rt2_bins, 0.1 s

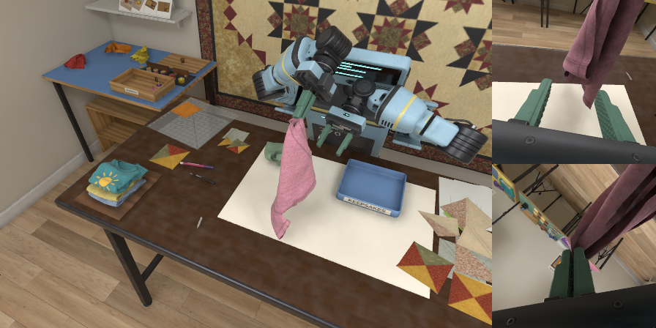R 609 -46 447, 82 -8 -57, -46 50 -73, 3. L 488 23 279, 84 -17 -51, -19 -98 2, 55. Base. Camera 1265 152 900, -65 -35 -68, -46 89 -1

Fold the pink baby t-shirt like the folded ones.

0 128 130 128 134 125 118 241 129 129 128 129 126 129 128 128 128 128
